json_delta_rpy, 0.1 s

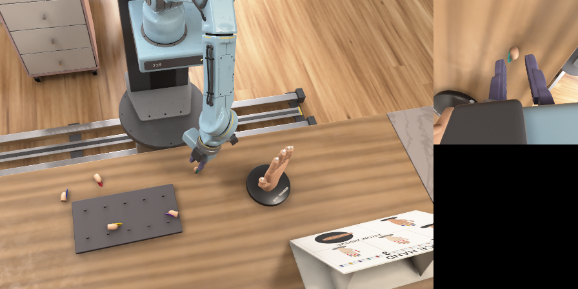R 630 6 59, 14 -23 -96, -86 -50 -1, 24. Base. Camera 1141 -174 1129, -46 20 -87, 23 97 10

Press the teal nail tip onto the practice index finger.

{"arm": {"position": {"x": 0.2, "y": 0.1, "z": -6.0}, "rotation": {"roll": 0.0, "pitch": 0.0, "yaw": -0.3}}}
